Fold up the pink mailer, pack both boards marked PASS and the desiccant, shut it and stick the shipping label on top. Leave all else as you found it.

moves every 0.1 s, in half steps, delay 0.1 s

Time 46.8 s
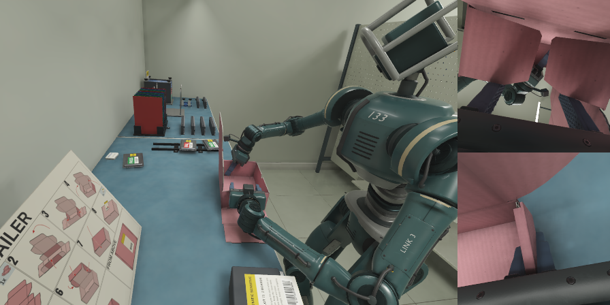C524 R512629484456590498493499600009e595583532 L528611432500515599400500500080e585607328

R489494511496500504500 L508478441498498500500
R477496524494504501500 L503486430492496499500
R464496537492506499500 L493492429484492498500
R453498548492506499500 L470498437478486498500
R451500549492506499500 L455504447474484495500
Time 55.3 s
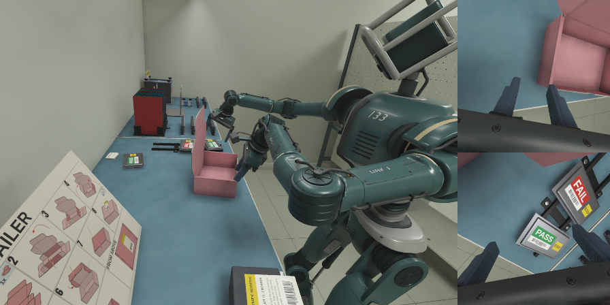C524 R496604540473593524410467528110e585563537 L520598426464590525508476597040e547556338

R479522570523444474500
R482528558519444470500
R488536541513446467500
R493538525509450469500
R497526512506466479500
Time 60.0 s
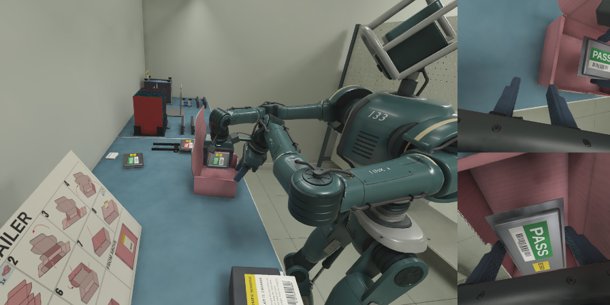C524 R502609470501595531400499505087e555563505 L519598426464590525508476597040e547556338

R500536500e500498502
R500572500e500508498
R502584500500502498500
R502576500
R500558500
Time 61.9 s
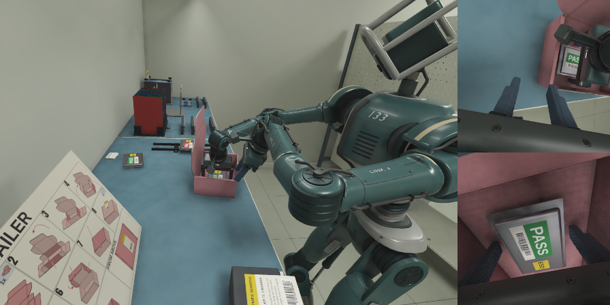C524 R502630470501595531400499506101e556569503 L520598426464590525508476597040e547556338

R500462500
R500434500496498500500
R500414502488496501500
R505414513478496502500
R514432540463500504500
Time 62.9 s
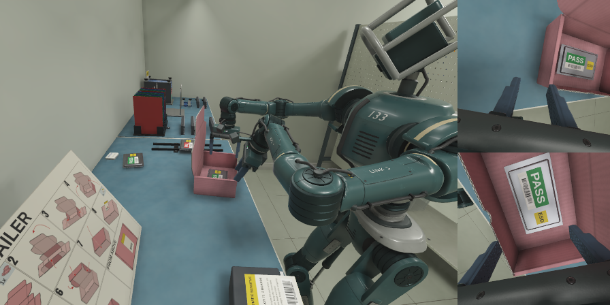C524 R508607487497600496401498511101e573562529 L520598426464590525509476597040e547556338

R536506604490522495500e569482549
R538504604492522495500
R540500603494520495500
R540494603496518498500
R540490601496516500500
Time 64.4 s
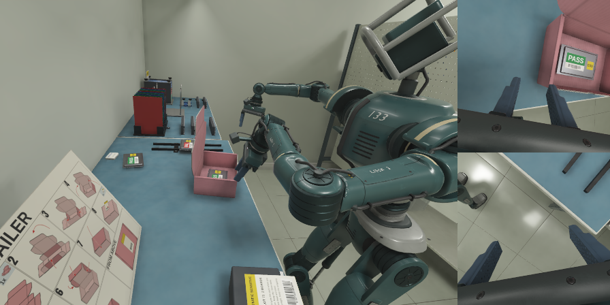C524 R542600562487598487414495550101e621541549 L520598426464590525509476597040e547556338

hold
hold
hold
B500498503
B500495511
B501490521
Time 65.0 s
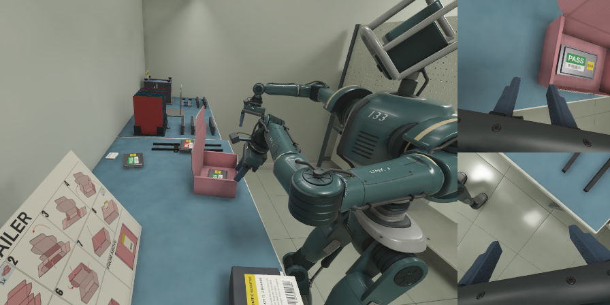C524 R542600562487598488414495551101e621541549 L519598426464590525508476597040e547556338

B502486531
B502482540
B502478548
B503474556
B503471562
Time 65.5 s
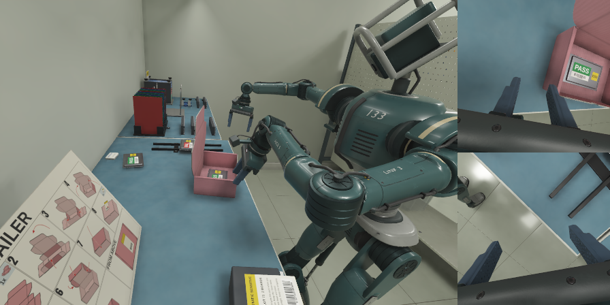C524 R526600558489598487409495541101e603541554 L518598421461590521498476597040e556556336

B504468569
B505466574
B505464577
R500500500 B505462581
B505462582
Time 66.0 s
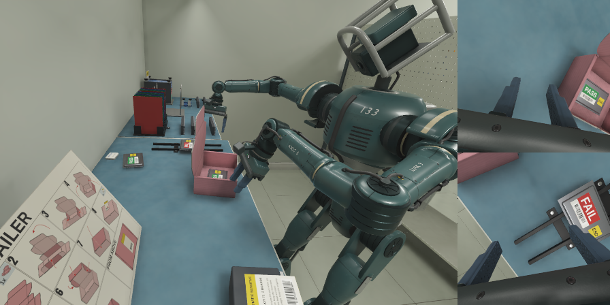C524 R487600542493598484401495515101e565541559 L517598407457590510472476593040e575556335

B505462583
B506462582
B506463581
B505464578
B504466575
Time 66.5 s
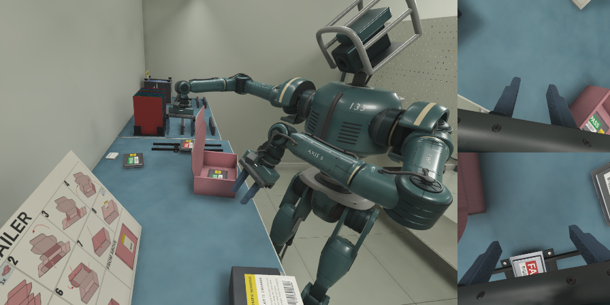C524 R454600515498598483401495487101e520541551 L519598394456590498448476582040e597556341

B504468569
B504471563
B503474557
B502477549
B502481541
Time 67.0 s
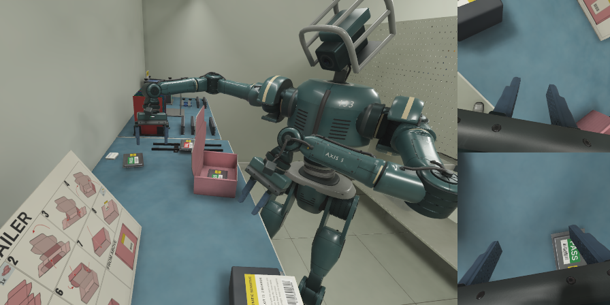C524 R430600480502598483408495461101e487541535 L526598381458590486427476564040e613556351

B502485532
B501490523
B500494513
hold
hold
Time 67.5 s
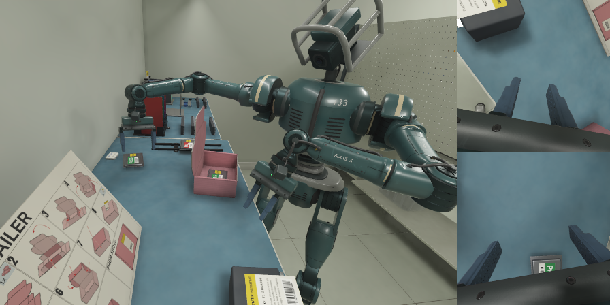C524 R423600464504598483413495451101e474541526 L529598376460590481420476556040e620556356

hold
hold
hold
R475520532506504499509
R451538563514508497500
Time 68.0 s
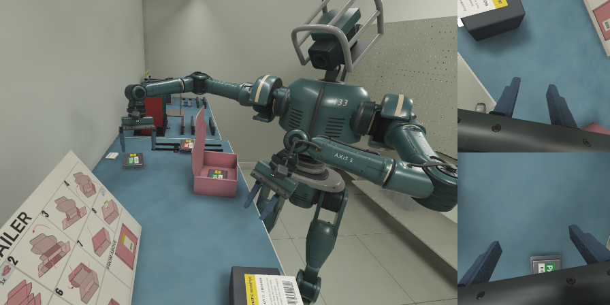C524 R423600465504598483413495451101e474541526 L529598377460590481421476556040e619556356

R446546581514510499500
R449542587512510503500
R451536590509510507500
R451534588509512509500
R456544582509512507500
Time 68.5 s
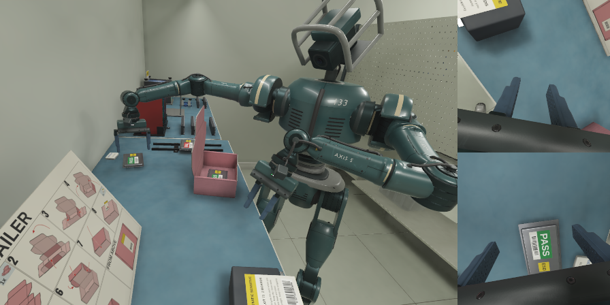C524 R409611487502600494409499459110e473543525 L529598377460590481421476556040e619556356

R463550571512510501500
R480536542508506499500
hold
hold
hold
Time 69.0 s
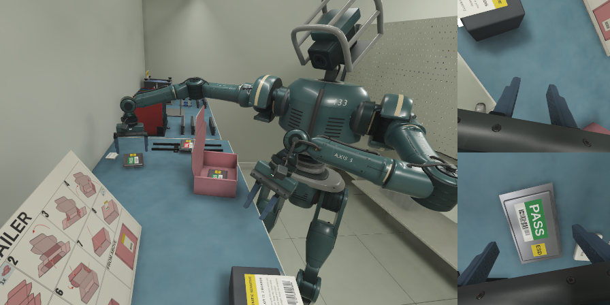C524 R403619500500600500406500465110e472546522 L529598377460590481420476556040e619556356

hold
hold
R498530502
R498560504500502500500
R498566504
R498548504
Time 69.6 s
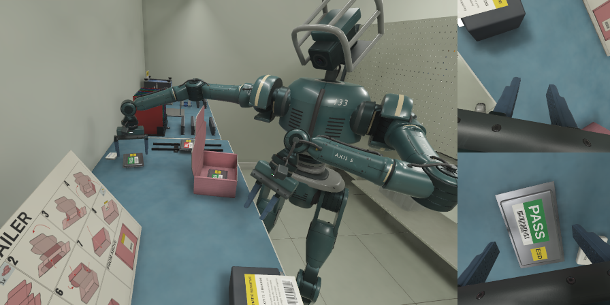C524 R403625500500600500406500465110e471548520 L529598377460590481421476556040e619556356

R500524500
hold
hold
R500502500
hold
R500502500500500500474
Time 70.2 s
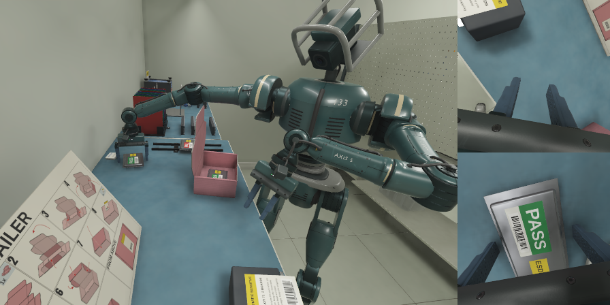C524 R402631500500600500406500466110e471551518 L529598377460590481421476556040e619556356

hold
hold
hold
hold
hold
R502498500500500498496 L501498494500498500500
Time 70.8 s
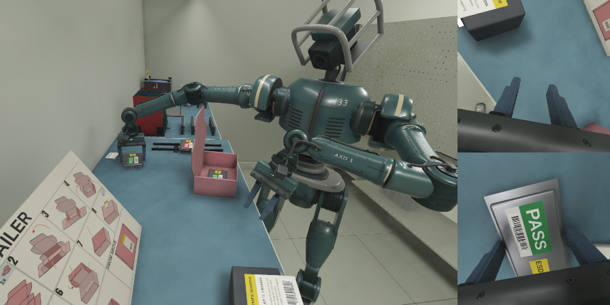C524 R402631500499600500406499466088e471551518 L529598377460590481420476556040e619556356

R502482500 L510490465500492502500
R502462496 L519482436498484504500
R519448476500494500500 L523478428498482504500
R537446451502490498500 L520482442500484504500
R549458435502486496500 L511488467
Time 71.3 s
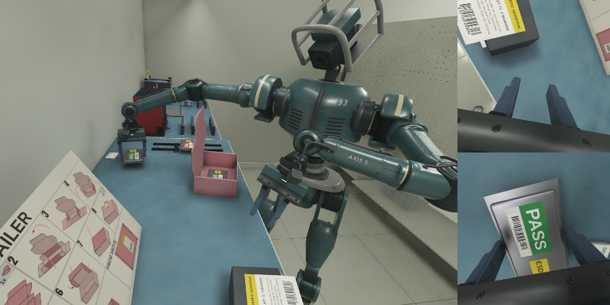C524 R404625498500600500407500464088e471548521 L532595366460589477416475549040e625555355

R556466425500486498500
R562468428500488500500
R560464442500490504500
R540474466 L500500500
R515490487
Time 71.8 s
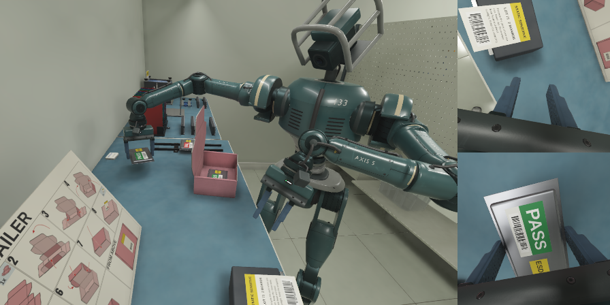C524 R418615481499600501411500454088e474541526 L534593362460588476415474545040e627555354

hold
R500502500498498500500
hold
R500500500500500500500
hold
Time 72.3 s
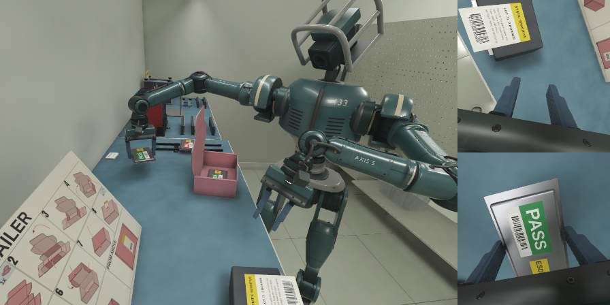C524 R420614479499600500412499453088e475540527 L534593362460588476415474545040e627555354

hold
B500500499
B497500492
B493500480
B487500464
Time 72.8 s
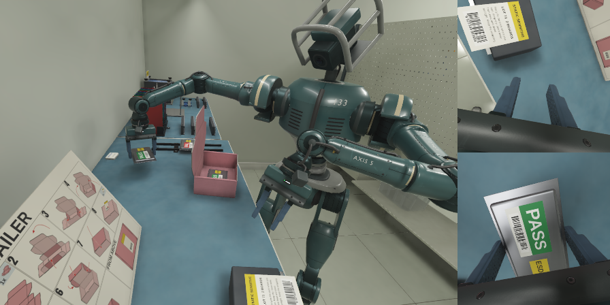C524 R421614482499600501411500454088e475540528 L532593363460588476415474547040e626555354

B482500451
B478500440
B476500432
B474501427
B474501426
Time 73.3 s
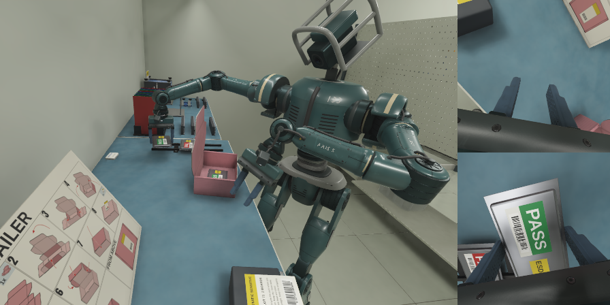C524 R433614527499600501404500474088e493540558 L518593388456588485427474563040e610555359

R502498500 B474501428
B476501432
B478500440
B483500451
B487500463
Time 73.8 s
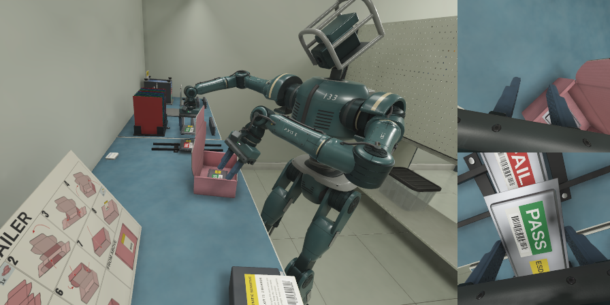C524 R460614576499600501400499498088e527540592 L508593421453588496445474579040e589555370

B492500477
hold
hold
hold
hold
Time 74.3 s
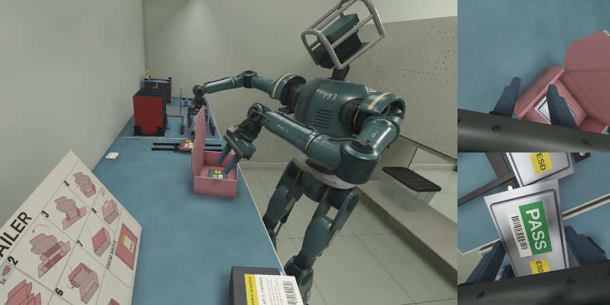C524 R467614586500600501400500504088e538540600 L506593428453588499449474582040e583555374

hold
hold
hold
R518488462505496492500
R536476423508490485500
R546466404506490484500
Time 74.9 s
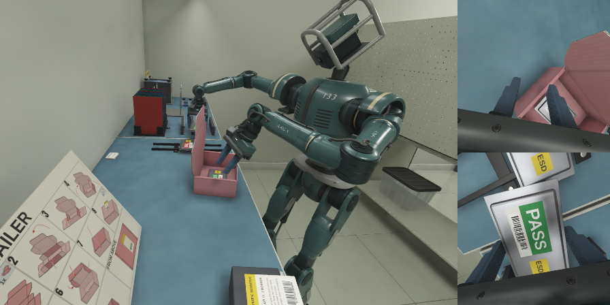C524 R468613583502600502400502503088e538540600 L506593428453588499449474582040e583555374

R549464408499494486500
R555464413495496485500
R559464413493496485500
R563464416493498487500
R567466418491498489500
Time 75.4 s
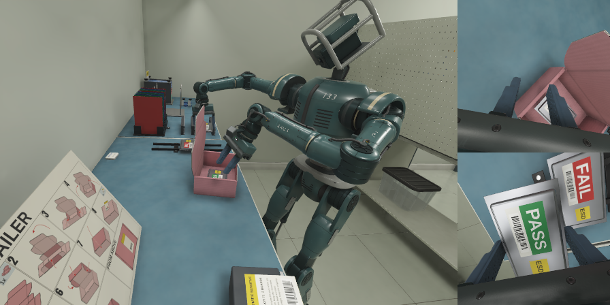C524 R481604559514599502401514497088e536542599 L506593428453588499449474582040e583555374

R569468416489498489500
R571472417489496487500
R569476418489496487500
R571478417491496489500
R567482414491498491500
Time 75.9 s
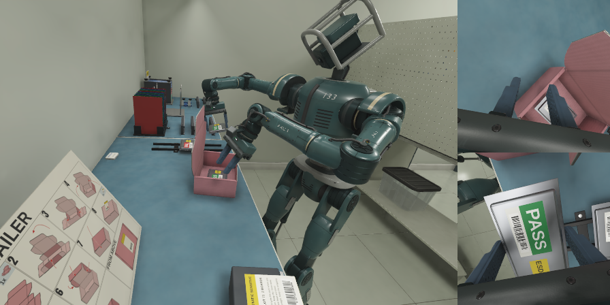C524 R499597537524597495403523492088e534544597 L506593428453588499449474582040e583555374

R563486410491496491500
R552492407492496495500
R542498402494498501500e445544444
R526504400495500506500
R513508395495502510500
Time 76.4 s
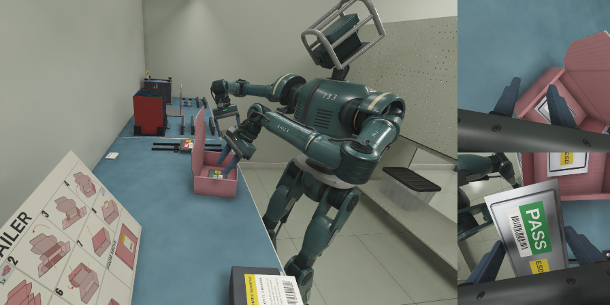C524 R514594512528595489404527488088e523553588 L506593428453588499449474582040e583555374

R497516393497504514500
R484524396498506518500
R472532403502510518500
R463540410508514521500
R451554427518518522500
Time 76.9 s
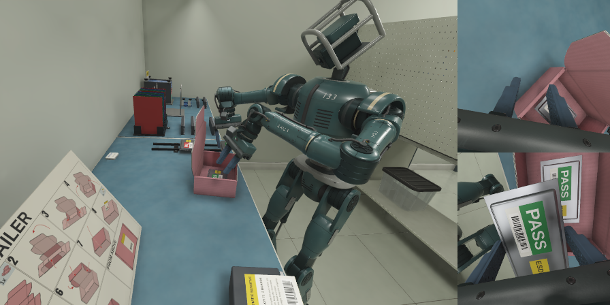C524 R512599485515598487401514492088e509565564 L506593428453588499449474582040e583555374

R447560446524518523500
R463542472517512516500
R485516492
hold
hold
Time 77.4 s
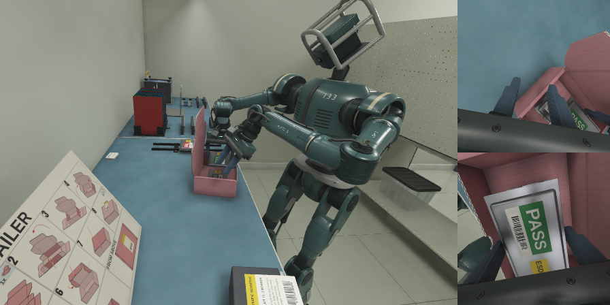C524 R503609473500600500400500505088e505570546 L506593428453588499449474582040e583555374

hold
hold
R500532502
R500564500
R500574500
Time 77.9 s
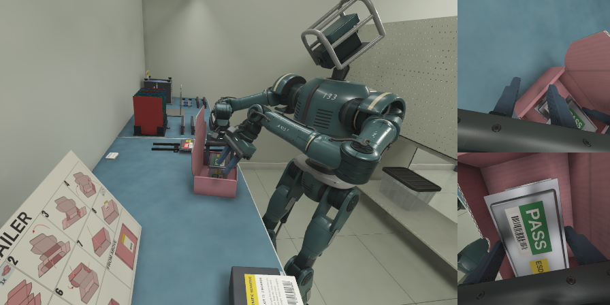C524 R502614473500600500400500505088e505571547 L506593428453588499449474582040e583555374

R500562500500500500500
R500548500
R502532500
R500516500
hold
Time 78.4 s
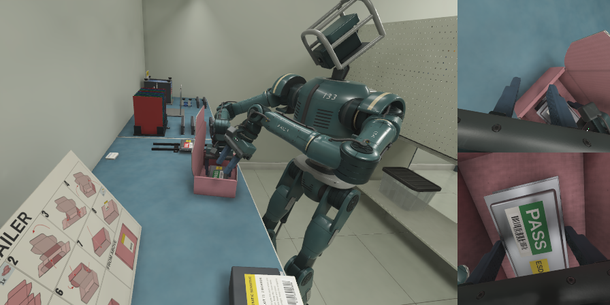C524 R502627473500600500400500505088e508576548 L506593428453588499449474582040e583555374

R500500500
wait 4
R500498500
hold
hold
hold
R500500500500500500514
hold
hold
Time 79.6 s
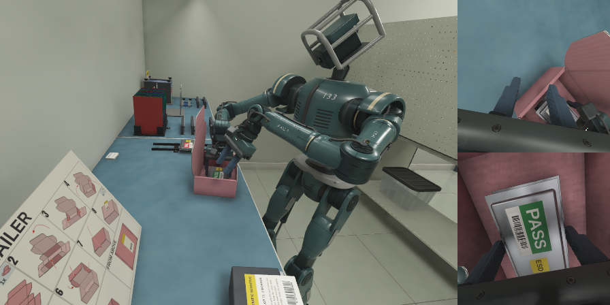C524 R502627473500600500400500504090e508577548 L506593428453588499449474582040e583555374

hold
R500486500
R500460500
R500436500496496502500
R502420498489486505500e487462511
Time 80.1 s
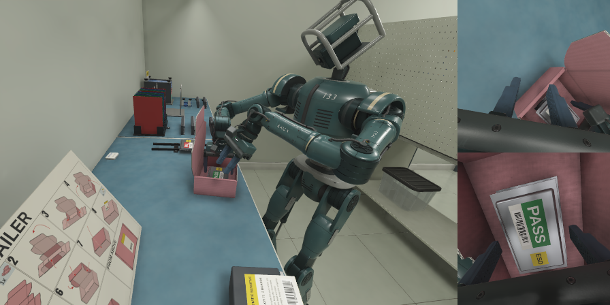C524 R502622473500600500400500504102e507575548 L506593428453588499449474582040e583555374

R507410495483474508500
R509402491475464512500
R509396491471460513500
R506392497473462513500
R504392502479466512500
